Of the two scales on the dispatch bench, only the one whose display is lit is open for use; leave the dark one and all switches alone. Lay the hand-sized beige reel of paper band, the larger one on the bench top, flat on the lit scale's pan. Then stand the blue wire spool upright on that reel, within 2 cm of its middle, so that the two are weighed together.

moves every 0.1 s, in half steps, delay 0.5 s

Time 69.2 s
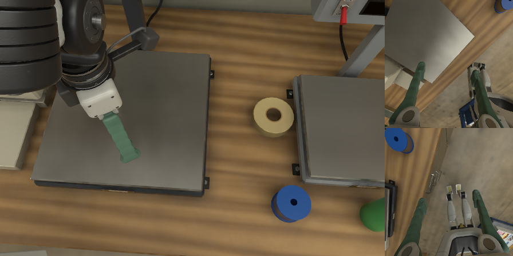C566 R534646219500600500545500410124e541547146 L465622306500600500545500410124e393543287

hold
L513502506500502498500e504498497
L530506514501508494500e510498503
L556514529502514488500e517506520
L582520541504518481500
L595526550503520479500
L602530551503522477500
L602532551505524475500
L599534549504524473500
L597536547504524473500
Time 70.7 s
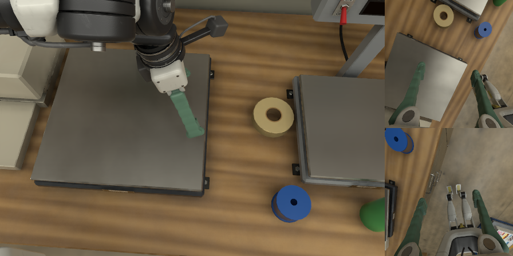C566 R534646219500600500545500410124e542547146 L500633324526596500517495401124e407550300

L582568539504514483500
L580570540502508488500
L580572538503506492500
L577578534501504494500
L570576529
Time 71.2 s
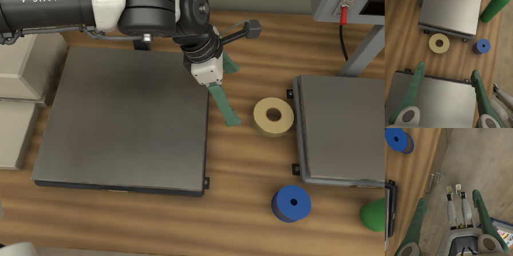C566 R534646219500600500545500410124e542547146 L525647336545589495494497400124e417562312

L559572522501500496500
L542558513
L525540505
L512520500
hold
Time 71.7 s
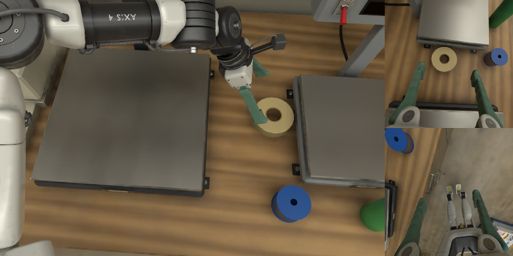C566 R534646219500600500545500410124e541547146 L544664345551586493487499401124e438573318

L500502500
hold
hold
L502508500
L506522499
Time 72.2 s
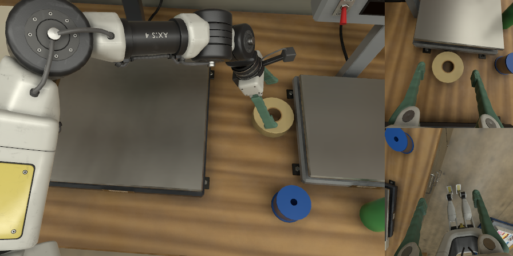C566 R534646219500600500545500410124e541547146 L554678348552585493487500401124e449582319

L514540498
L522554497
L522558497
L520552497
L514538498
L510524499
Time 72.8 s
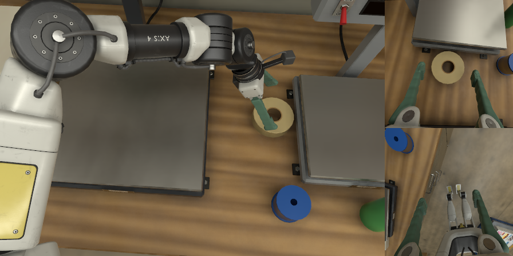C566 R534646219500600500545500410124e542547146 L555681348552585493487500401124e450583320

L506512499
L502506500
hold
L500500500500500500481
hold
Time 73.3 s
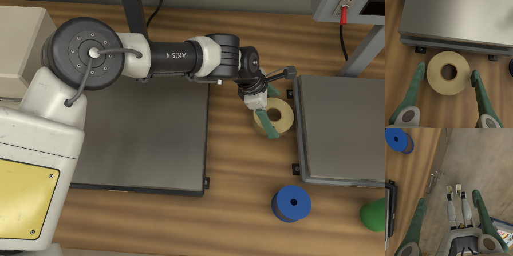C566 R534646219500600500545500410124e542547146 L560694348552585493487500401124e457592320

hold
hold
hold
hold
L496484501
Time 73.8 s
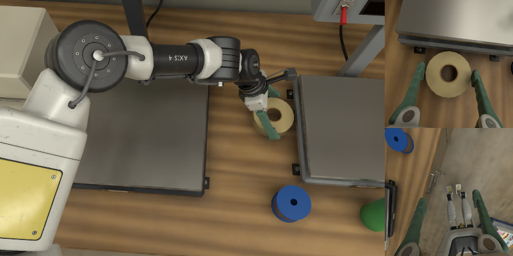C566 R534646219500600500545500410124e542547146 L561695348553585493487500401124e458593320

L488464500
L469436498
L443420500
L419424501
L403440499e402456503
L393456500e393468502
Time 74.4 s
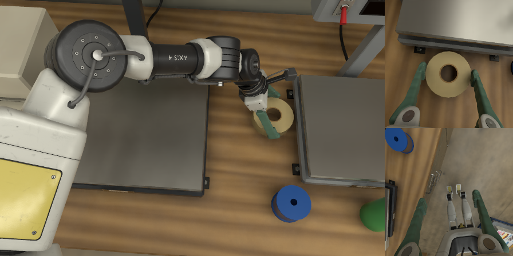C566 R534646219500600500545500410124e542547146 L560694348552585493487500401118e458592320

L391466501e389482501
L395472498
L399476497e395512498
L409480498
L421486499
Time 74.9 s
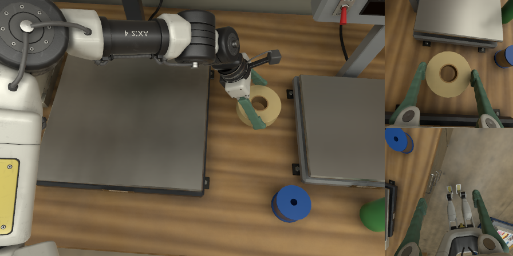C566 R534646219500600500545500410124e542547146 L544677347553585494487501401118e438580321

L429488499
L434490501
L437492500
L441492500e452518488
L443494500e457498482
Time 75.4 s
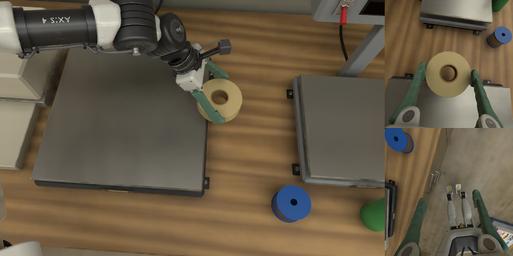C566 R534646219500600500545500410124e542547146 L517669347553584493487500401118e409581321

L441494500e458476473
L435494499e459456465
L427494498e460448459
L417496497e456456456
L403498499e449464450
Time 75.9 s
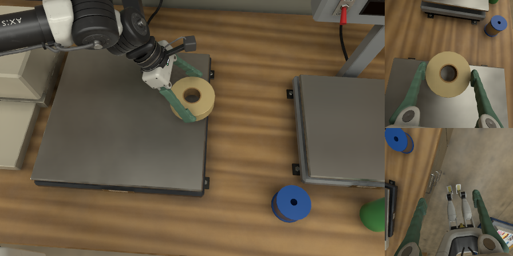C566 R534646219500600500545500410124e542547146 L499667347553585493487500401118e392588318

L395502500
L399510499
L419518499
L448520501
L472516502
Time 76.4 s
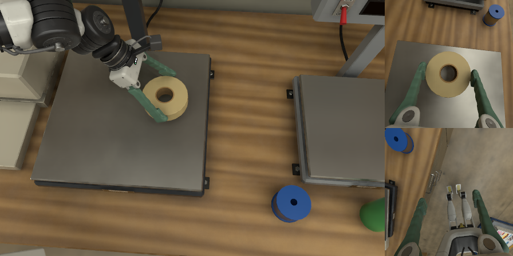C566 R534646219500600500545500410124e542547146 L481666347553585493487500401118e380578309

L490506501
hold
hold
L500510498
L500522500
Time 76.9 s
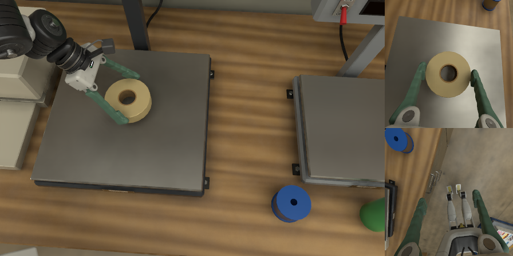C566 R534646219500600500545500410124e542547146 L458669347553585493487500401118e369574298

L500526500
L500522500
L500516500
L500512500500500500510
L500508500
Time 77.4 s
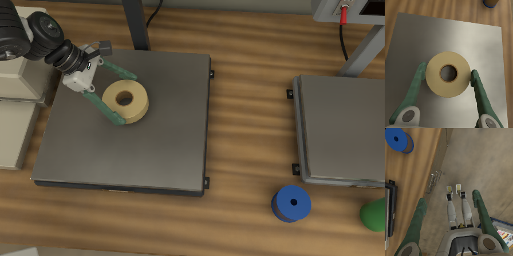C566 R534646219500600500545500410124e542547146 L457671347552585493487500401118e368574298

hold
hold
hold
hold
L500478498
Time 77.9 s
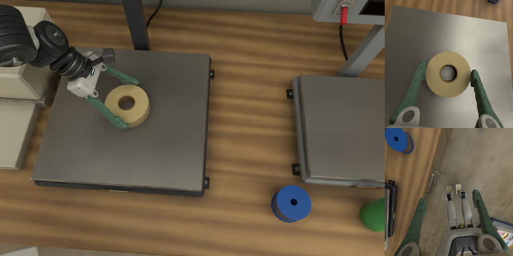C566 R534646219500600500545500410124e542547146 L457677347553585493487500401119e369576300

L502456498500498500500
L513436492501492494500
L532430480500486486500
L550442467499478480500
L569464456499474478500
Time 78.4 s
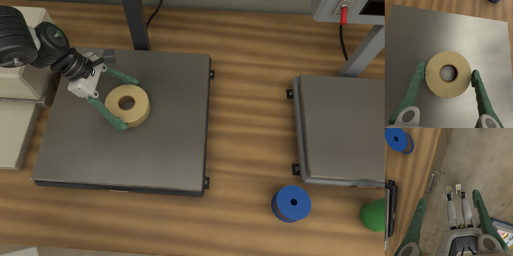C566 R534646219500600500545500410124e542547146 L457677347553585493487500401124e369577300

L582482447499476478500
L591490441499480480500
L593498439500486486500
L592502437501492492497
L590506435501496496500
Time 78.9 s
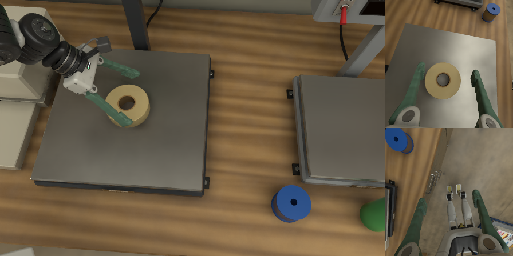C566 R534646219500600500545500410124e542547146 L463663343560580499497501400124e363574293

L588506438500498498493
L581508443
L576508447
L565506455500502498493
L550506465
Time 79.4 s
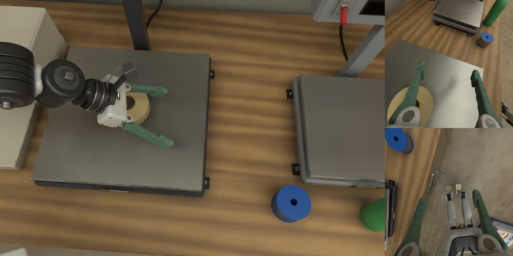C566 R534646219500600500545500410124e541547146 L484660329570571510514500401124e363582298

L537504473500500500500
L533504477
L534506479
L537506477500500500496
L546506470
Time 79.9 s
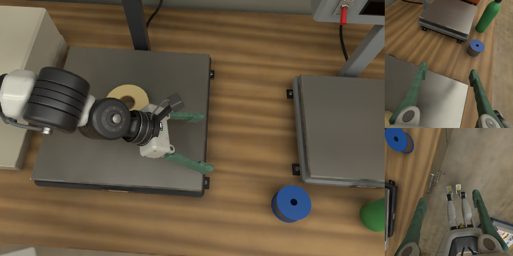C566 R534646219500600500545500410124e541547146 L508662312571570511515500401113e379599316

L551508463
L555510460502498502497e616554511
L561510458e610520507
L568512452500500500500e602498505
L572516450e599490499
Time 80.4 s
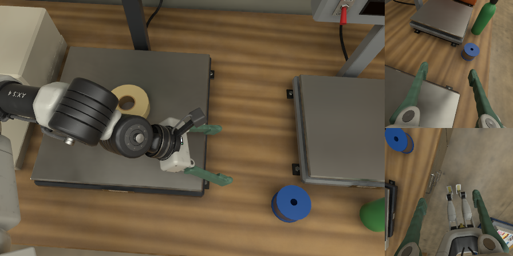C566 R534646219500600500545500410124e541547146 L518663306571569510514499401109e397625324

L580524447e604488492
L584526448e597484489
L577536457e579488487
L561538472e551494489
L539532489e523498493
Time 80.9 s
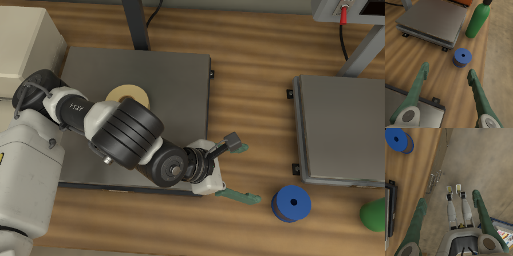C566 R534646219500600500545500410124e541547146 L534666295571569511515500401106e426636327

L518522498e504500497
L504510501
L500502502
L500500500500500500500
hold
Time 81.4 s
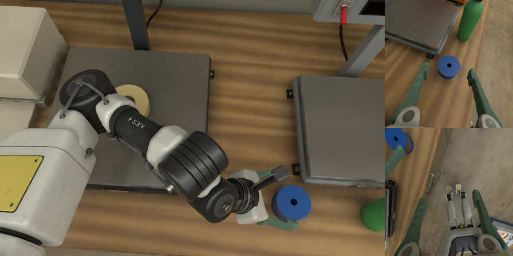C566 R534646219500600500545500410124e541547146 L553673283571570511515500401106e449633324

L500500500
L502504502
L506516503
L514530502
L525546503
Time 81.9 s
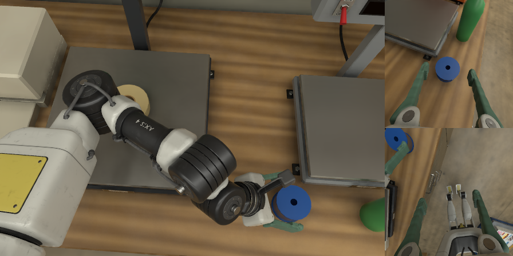C566 R534646219500600500545500410124e542547146 L557677283571570511515500401106e450633324

L531552506
L527550504
L521538503
L514524502
L508514501
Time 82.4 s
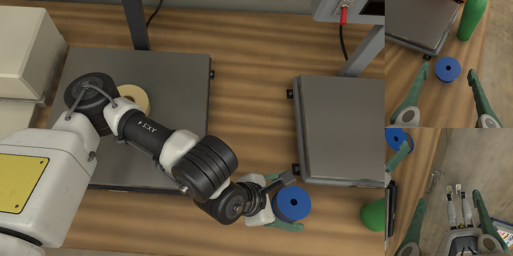C566 R534646219500600500545500410124e542547146 L558680283571570511515500401106e450636323

L504508499
hold
L500500500
L500500500500500500467
hold
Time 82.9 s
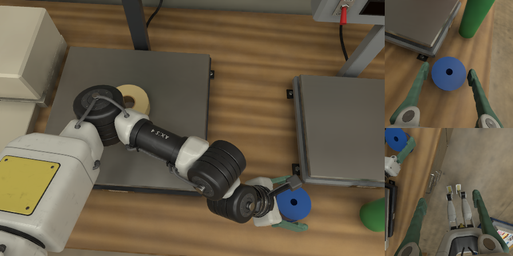C566 R534646219500600500545500410124e541547146 L565691284571570511515500401106e451643321

L500500500
hold
hold
hold
hold
hold
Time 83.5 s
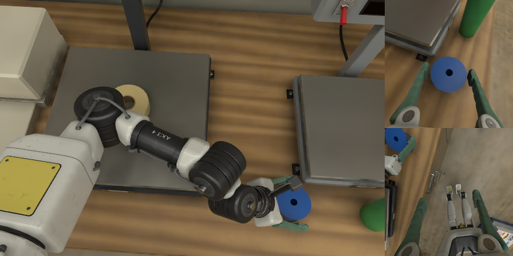C566 R534646219500600500545500410124e541547146 L565692284571570511515500401106e451644321

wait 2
L496482501
L491464505
L476432517
L453412526e467444523
L430414538e439440526
L420426547e417446525
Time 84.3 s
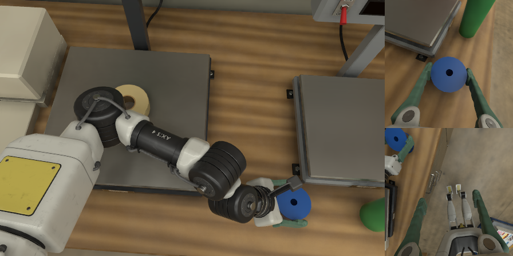C566 R534646219500600500545500410124e541547146 L565692284571570511515500401086e451644321

L414440552e400454522
L412448554e389458515
L408454555e380458506
L406456555e370458497
L407460555e367456486
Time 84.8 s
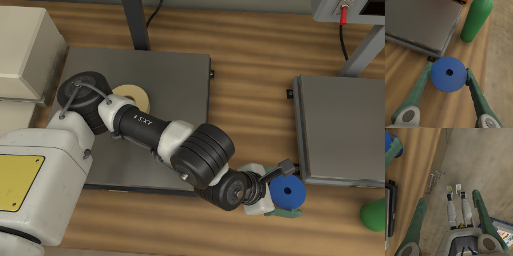C566 R534646220500600500545500410124e541547146 L558679288571570511515500401086e444634325

L405462555
L405466557
L405470555
L403474557
L403476557e388454432
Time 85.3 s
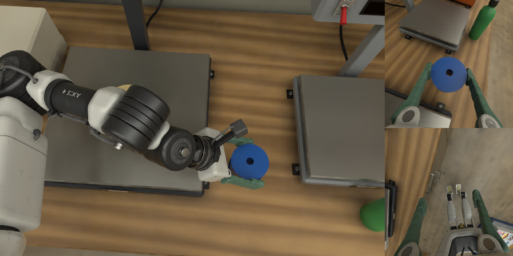C566 R534646220500600500545500410124e542547146 L532665304571570511515500401086e414623328

L403480556e400462429
L403484556e411466427
L403490557e424472430
L403492557e437480434
L403496557
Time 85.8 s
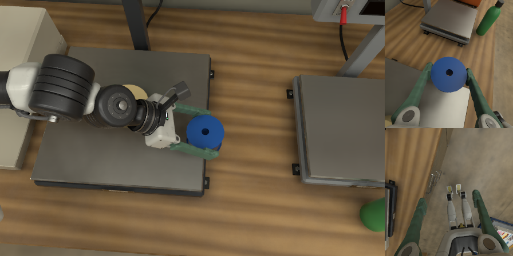C566 R534646220500600500545500410124e542547146 L507658319571570510515500401086e378609317

L405502555
L414508550
L425512542
L447514529
L470512516
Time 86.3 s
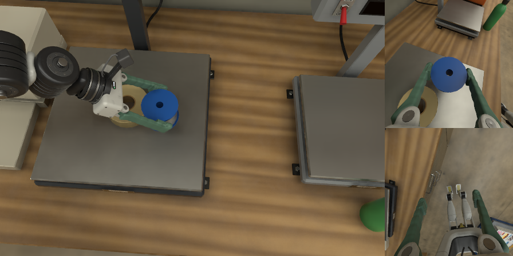C566 R534646220500600500545500410124e542547146 L481655334571569510515500401086e356601298

L489506506
hold
hold
L500494498
hold
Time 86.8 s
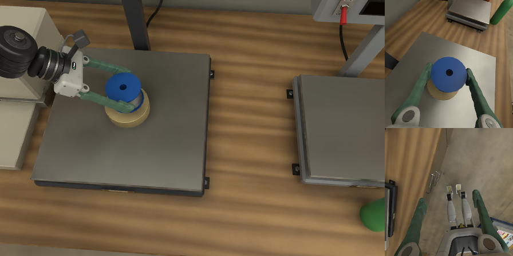C566 R534646220500600500545500410124e542547146 L459659347571569510515500401086e348598287

hold
hold
L499494496
hold
hold
hold
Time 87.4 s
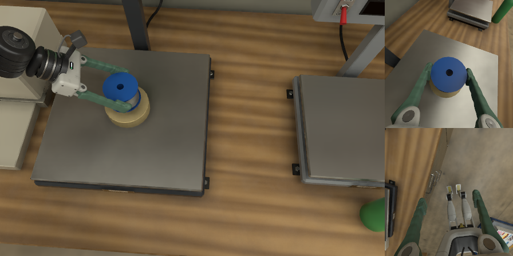C566 R534646220500600500545500410124e541547146 L458660348571570511515500401086e348598287

L498506498
L498516498
L498522498
L498518498
L500514498
L500512498500500500520
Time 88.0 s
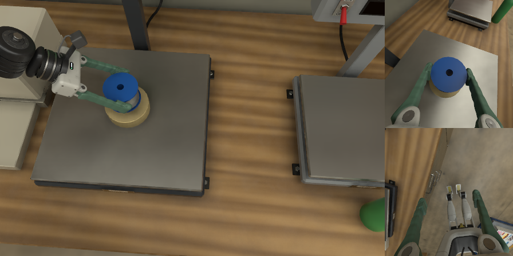C566 R534646220500600500545500410124e541547146 L458660348571570511515500401086e347598287

L500506498
hold
hold
hold
hold
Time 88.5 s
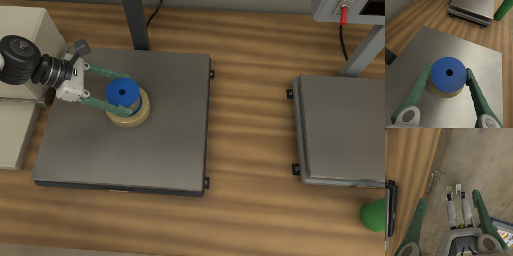C566 R534646220500600500545500410124e542547146 L458666348571570511515500401086e348599287

hold
hold
L492482499500500500505
L477462497500500500516e487494480
L459438493
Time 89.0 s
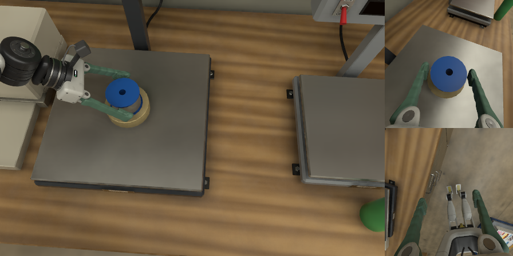C566 R534646219500600500545500410124e542547146 L458666347571570511515500401106e348599287

L442424490500500500510
L436426488
L440436490
L457456496
L474474500
L490490499
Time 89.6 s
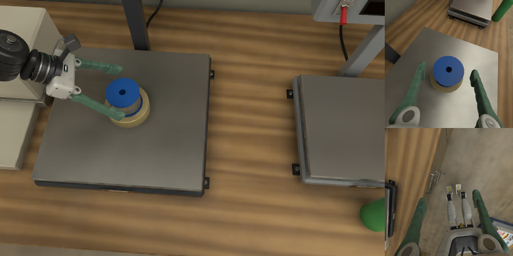C566 R534646220500600500545500410124e541547146 L455661347571570511515500401120e345597283

hold
L500500500
hold
hold
hold
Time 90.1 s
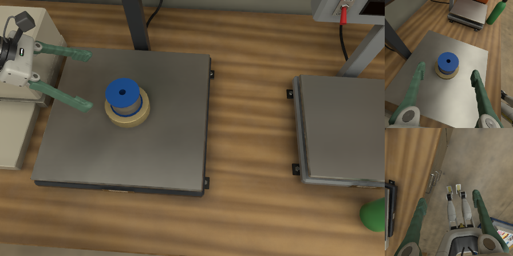C566 R534646219500600500545500410124e542547146 L440644345571570511515500401124e341591272

L500502502
hold
L500502502
hold
hold
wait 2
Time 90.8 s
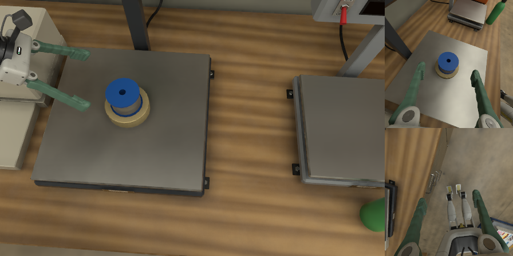C566 R534646219500600500545500410124e541547146 L440644345571570511515500401124e341591272

hold
hold
hold
hold
hold
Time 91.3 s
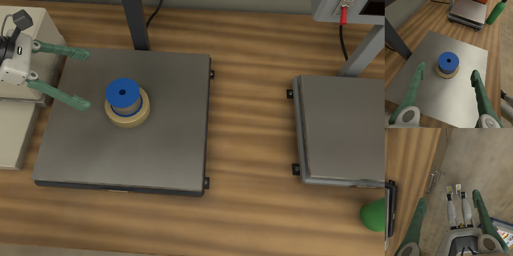C566 R534646219500600500545500410124e542547146 L440644345571570511515500401124e341591272

hold
hold
hold
hold
hold
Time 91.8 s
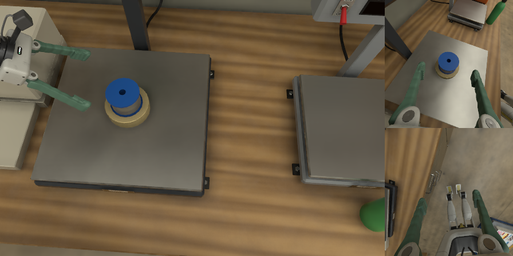C566 R534646219500600500545500410124e542547146 L440644345571570511515500401124e341591272

done
